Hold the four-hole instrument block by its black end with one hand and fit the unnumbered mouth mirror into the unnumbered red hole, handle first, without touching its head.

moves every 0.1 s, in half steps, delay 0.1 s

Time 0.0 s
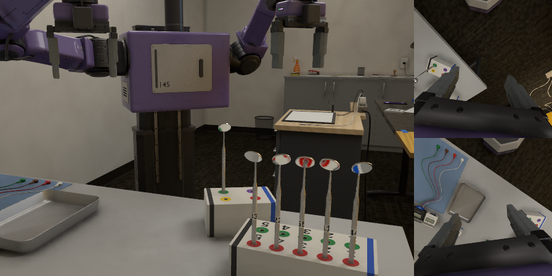C512 R438515434500600500593500537094e376494479 L546512455500600500593500537094e549453539

hold
R505502497500490498500 L498502498498496502500
R514504490499474494500 L493508493495488505500
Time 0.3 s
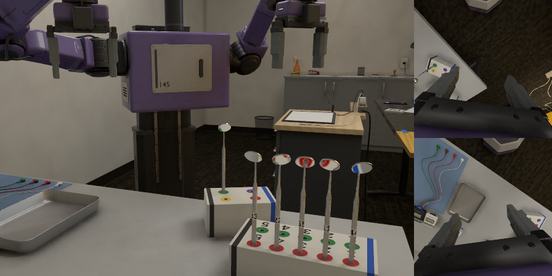C512 R438515434500600500593500538094e376494479 L546512455500600500593500537094e549454539

R528510480498450486500 L486518485490476510500
R542514471497424479500 L479528478485466518500
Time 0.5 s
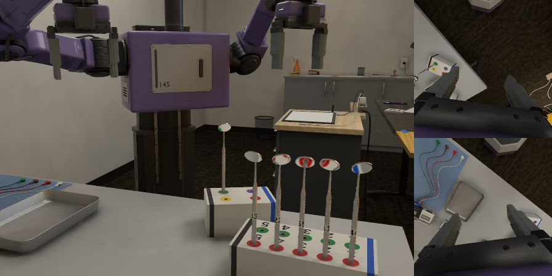C512 R439516433502600500589498546094e376495479 L545512454498600498591502541094e549453539

R551520462493404472500 L474534473482456523500
R556522459487392469500 L471536471481452529500
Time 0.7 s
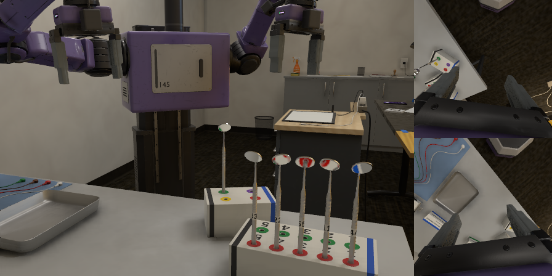C512 R443517430509600501575493566094e378496478 L543515452493600493586509551094e550453540

R558526457481388466500 L471538469482450531500
R558528459475388465500 L469538468482450533500
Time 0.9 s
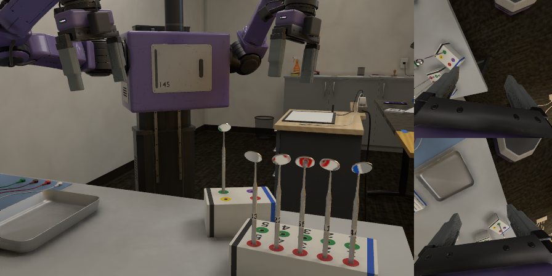C512 R448519427518598501548490587094e379498476 L541518450486598486576520562094e551453540

R558532459470390464500 L471538469486450534500
R557534461463390465500 L469536468488450536500
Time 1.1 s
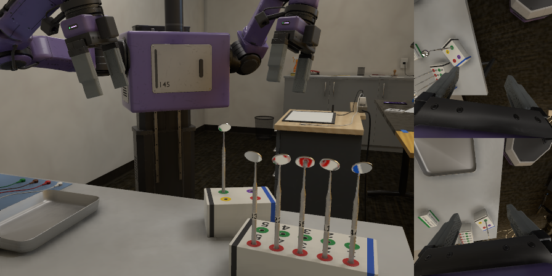C512 R453522423528596502514494599094e381500475 L538522447479595479563530572094e552453541

R557538463457392464500 L469536468489452539500
R555540465453394464500e514540492 L471536469489452541500e514508498
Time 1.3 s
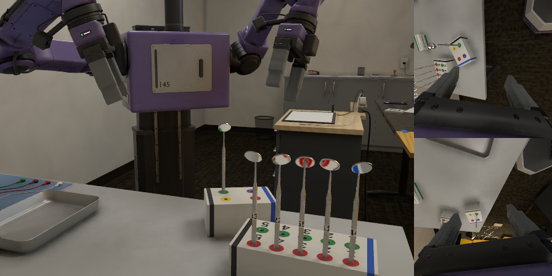C512 R458525419537593503480505598094e382502474 L535525444472592472547539579094e553454541

R552542468448398463500e513544494 L471536469491454543500e531520495
R550544470444400462500 L471536469492456545500
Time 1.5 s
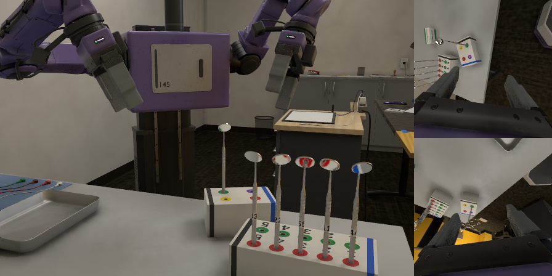C512 R463528416546589503452522585094e384505473 L532528441466587465530546584094e555454541

R547548472437404463500 L471536469496458546500
R547550474433406462500 L471534469496460548500
